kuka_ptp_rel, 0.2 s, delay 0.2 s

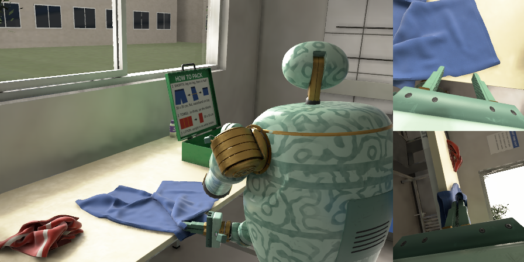R joints 10 -4 -58 79 50 12 -144, 385 200 20, 65 76 -1, 1 0 100, 3. L joints 53 -15 -39 70 49 -134 111, 558 -20 99, 32 14 -94, 37 -93 -1, 66. Torso joints 332. Base. Camera -643 761 684, 84 -48 -27, -49 -87 3

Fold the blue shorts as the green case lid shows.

R: PTP_REL {A1 0.03, A2 0.02, A3 -0.05, A4 -0.04, A5 -0.01, A6 0.07, A7 0.04}
R: GRIP(0.0)
L: PTP_REL {A1 1.75, A2 -0.31, A3 -0.85, A4 -4.27, A5 1.88, A6 1.41, A7 7.34}
L: GRIP(56.9)
